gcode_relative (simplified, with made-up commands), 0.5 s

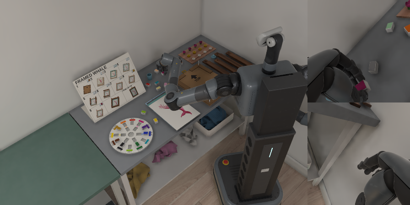R 291 -171 729, 1 1 -100, 92 -39 1, 96, tips 17 -13 122, 29 106 123, 6 107 125, -18 107 121. L 585 486 858, 0 0 -100, -95 -31 0, 15, tips 17 -31 124, 25 -62 124, 6 -62 124, -13 -40 58. Base. Camera -1047 619 2252, 69 -1 -72, -12 -99 -10

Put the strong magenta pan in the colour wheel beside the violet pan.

T2 G91 G1 X-106.6 Y57.9 Z6.8 A-0.3 B0.4 C9.2 S0.3
T2 M100 (middle) 0.0 1.0 -0.2
T2 M100 (ring) -0.1 -2.8 -2.0
